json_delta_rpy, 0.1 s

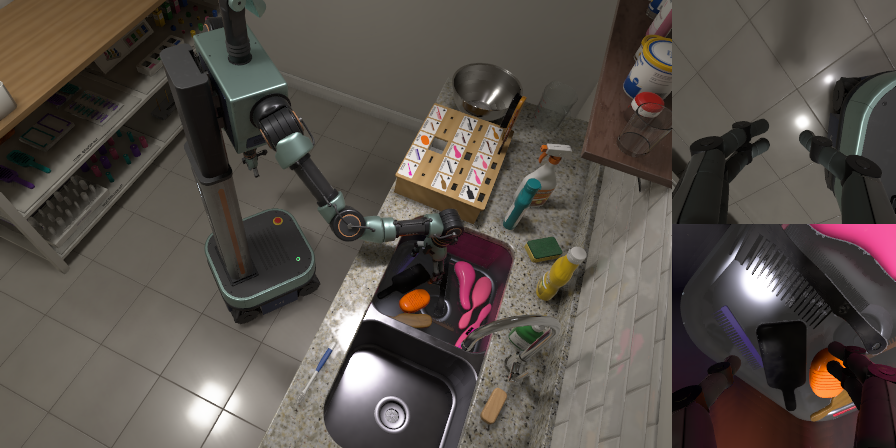R 402 -607 784, -19 -1 -98, 1 -100 1, 95, tips 0 -57 146, 12 56 147, -12 55 147. L 131 352 386, 7 13 -99, -2 -99 -14, 32, tips 0 25 145, 12 -24 147, -12 -23 146. Base. Camera -261 -1120 2193, 28 47 -84, 89 -46 4

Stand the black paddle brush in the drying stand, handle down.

{"right": {"position": {"x": 0.8, "y": -0.5, "z": -12.3}, "rotation": {"roll": 0.1, "pitch": 0.9, "yaw": 0.8}}}
